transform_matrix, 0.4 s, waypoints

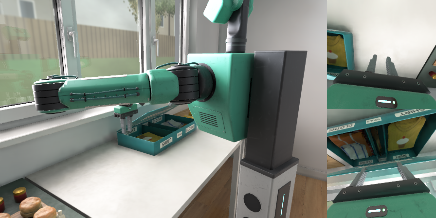R 569 -134 249, 55 19 -81, -33 94 0, 90. L 428 276 195, 0 0 -100, -31 95 0, 28. Base. Camera -470 733 543, 78 -58 -24, -60 -80 0
right matrix: -0.767 -0.330 0.550 0.569 -0.268 0.944 0.193 -0.134 -0.583 0.000 -0.812 0.249; gripper: 0.090
left matrix: -0.952 -0.307 -0.003 0.428 -0.307 0.952 -0.001 0.276 0.003 0.000 -1.000 0.195; gripper: 0.028
base: 0.000 0.000 0.000

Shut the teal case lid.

right matrix: -0.769 -0.330 0.548 0.567 -0.269 0.944 0.192 -0.134 -0.581 0.000 -0.814 0.247; gripper: 0.080
left matrix: -0.952 -0.307 -0.003 0.428 -0.307 0.952 -0.002 0.276 0.003 -0.001 -1.000 0.195
